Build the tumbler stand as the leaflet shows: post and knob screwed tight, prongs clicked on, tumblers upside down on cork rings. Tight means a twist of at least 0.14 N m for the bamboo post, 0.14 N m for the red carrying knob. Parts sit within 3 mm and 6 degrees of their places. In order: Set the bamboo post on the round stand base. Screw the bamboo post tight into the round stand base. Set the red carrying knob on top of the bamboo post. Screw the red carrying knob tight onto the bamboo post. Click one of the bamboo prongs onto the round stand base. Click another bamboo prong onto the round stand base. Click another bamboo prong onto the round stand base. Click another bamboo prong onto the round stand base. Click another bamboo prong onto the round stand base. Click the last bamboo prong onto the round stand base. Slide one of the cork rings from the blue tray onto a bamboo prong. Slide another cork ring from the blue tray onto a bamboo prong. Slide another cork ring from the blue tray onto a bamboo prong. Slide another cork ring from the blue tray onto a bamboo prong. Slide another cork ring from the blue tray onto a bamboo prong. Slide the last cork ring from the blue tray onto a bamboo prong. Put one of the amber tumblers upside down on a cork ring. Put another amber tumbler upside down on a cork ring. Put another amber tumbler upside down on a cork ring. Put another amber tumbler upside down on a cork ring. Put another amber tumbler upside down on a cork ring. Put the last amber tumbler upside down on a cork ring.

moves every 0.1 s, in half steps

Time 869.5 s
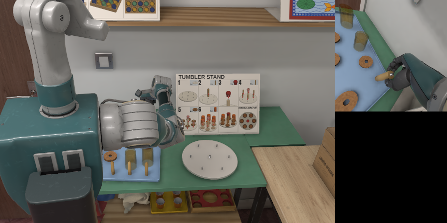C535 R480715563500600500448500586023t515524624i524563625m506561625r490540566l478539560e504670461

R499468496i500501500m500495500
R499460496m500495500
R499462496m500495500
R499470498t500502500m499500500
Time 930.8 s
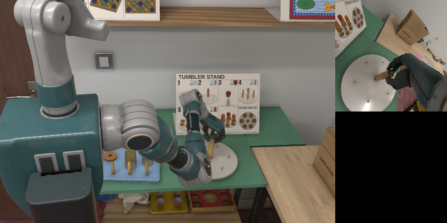C535 R553713511500600499600500492016t514531624i525563625m505561624r490543556l478542551e525683430

R499498498500526500500t513523491i496485495
R497498499502532499500
R498498501502532499500t513523491m501494497
R498498501500522500500
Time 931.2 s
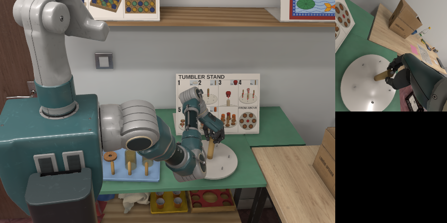C535 R553713510500600500596500471017t516531624i524564626m506560624r490543556l478542551e521683435

hold
hold
R498496501t508518494i498488496m500495498
Rt503506499i499496499m500498500
Rt500499500i500501500m500501500
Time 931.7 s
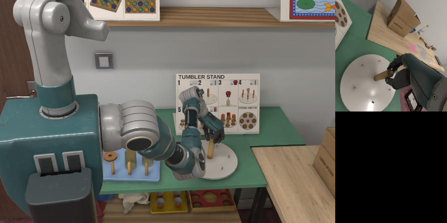C535 R553713510500600499595500470018t516530624i524565626m506561624r490543556l478542551e520682436

R500496500502496499500t500499500i500501500m500501500
R500496500500474500500t500499500i500502500m500502500
R499498498500448500500t501498500i500502500m500502500
R499498498501422502500t501495500i500505500m500505500r500499501l500499501e556498429
